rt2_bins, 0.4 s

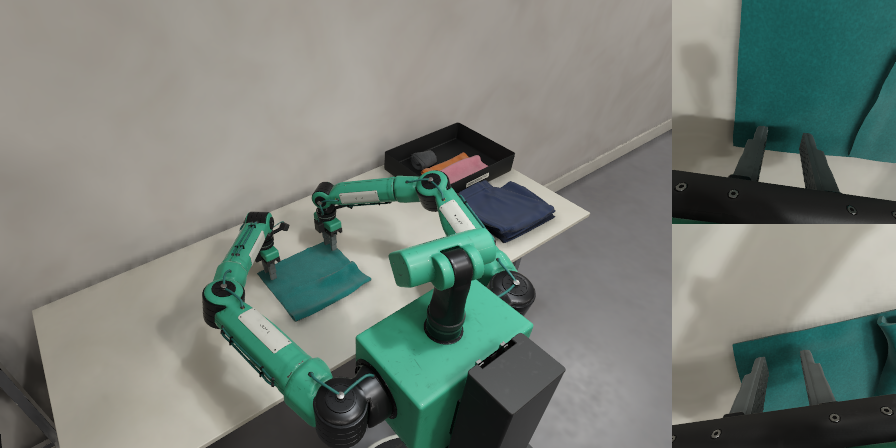R 726 -156 884, -10 0 -99, -99 1 10, 34. L 730 87 885, -9 0 -100, -100 1 9, 34. Base. Camera -321 503 2039, 63 -42 -65, -57 -82 -3

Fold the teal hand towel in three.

0 143 128 126 128 115 128 176 141 129 126 128 114 128 176 128 128 128
